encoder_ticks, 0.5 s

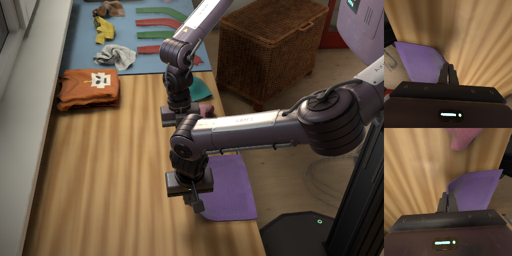R joints 68 18 -104 58 -57 3 40, 524 -96 853, -5 17 -98, -100 0 5, 3. L joints 67 25 -100 59 -56 6 34, 533 129 862, -5 -26 -96, 100 0 -5, 3. Torso joints 888. Base. Camera 645 842 1717, -12 -75 -65, -99 13 3
2823,2256,859,2705,1404,2079,2507,3,2810,2333,906,2717,1415,2120,2436,3,888,0,0,2048

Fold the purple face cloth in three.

2810,2348,856,2880,1490,1940,2542,5,2798,2436,888,2910,1517,1998,2476,0,888,0,0,2048
